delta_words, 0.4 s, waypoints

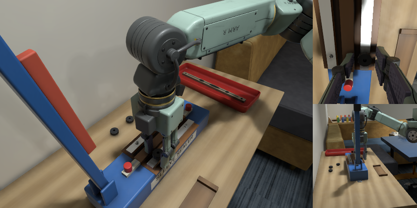R -2 369 288, 0 100 0, 82 0 -58, 39. Base. Camera 461, -1 63 77, 100 2 0

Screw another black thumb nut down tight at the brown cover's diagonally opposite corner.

R left 15 up 31 away 32 tipaway 0 B500500500
